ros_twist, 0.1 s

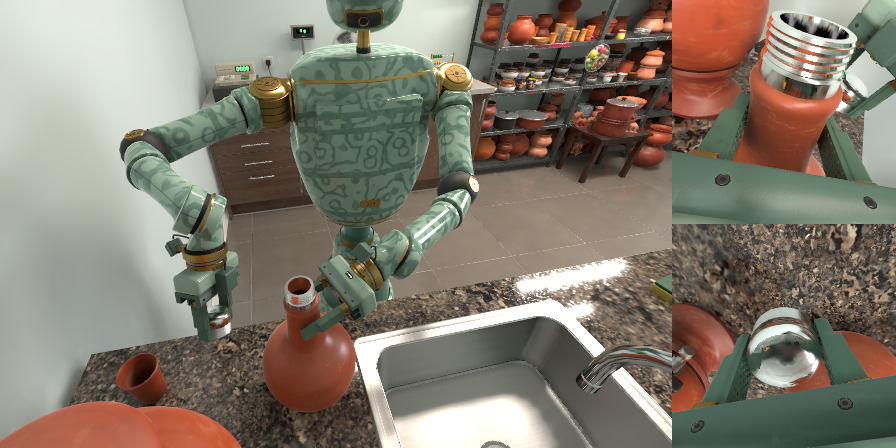R 493 -394 172, 28 -9 -95, -84 45 -29, 53. L 544 -244 210, 33 -92 -20, -94 -33 0, 57. Camera 884 -240 655, -79 14 -60, 20 98 -3

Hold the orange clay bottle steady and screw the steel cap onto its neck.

right_twist: {linear: {x: 0.024, y: 0.046, z: 0.153}, angular: {x: -0.14, y: 0.06, z: 0.72}}
right_gripper: {position: 0.043}
left_twist: {linear: {x: 0.000, y: 0.000, z: 0.000}, angular: {x: 0.00, y: 0.00, z: 0.00}}
left_gripper: {position: 0.047}
